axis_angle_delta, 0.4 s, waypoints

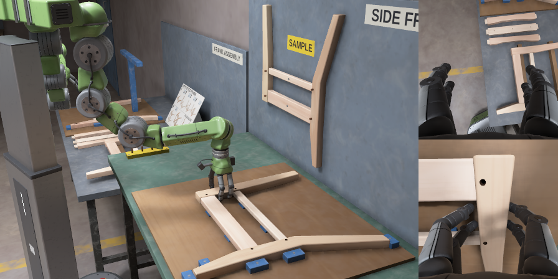R 398 -458 856, 1 1 -100, 32 95 2, 56, tips 18 -32 150, 18 40 150, -18 40 150, -18 -29 150. L 329 691 1062, 22 43 -88, 89 -46 0, 126, tips 18 74 147, 18 -74 147, -18 -74 147, -18 74 147. Base. Camera -617 -1588 1646, 61 71 -36, 75 -66 -3

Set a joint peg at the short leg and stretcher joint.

right position: -0.2 -0.5 -0.4; rotation: -0.69 0.52 0.51 0.9; gripper: 12.6; thumb: 0.0 -4.1 -0.3; index: 0.0 3.4 -0.3; middle: 0.0 3.4 -0.3; ring: 0.0 -4.5 -0.3
left position: 0.0 -0.3 0.2; rotation: 1.00 -0.07 -0.06 0.1
base: 0.0 0.0 -0.1
